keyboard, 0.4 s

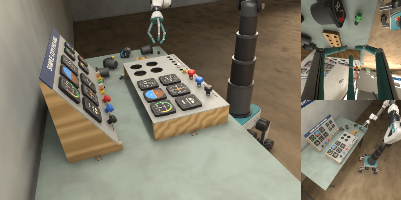R 9 488 1497, -3 71 -71, 94 -21 -25, 33, tips 0 -23 200, 20 11 200, -20 12 199. Base. Camera 1392, -4 53 85, 100 8 0

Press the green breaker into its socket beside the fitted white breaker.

> d2 f9 w36 k4 e5 l3
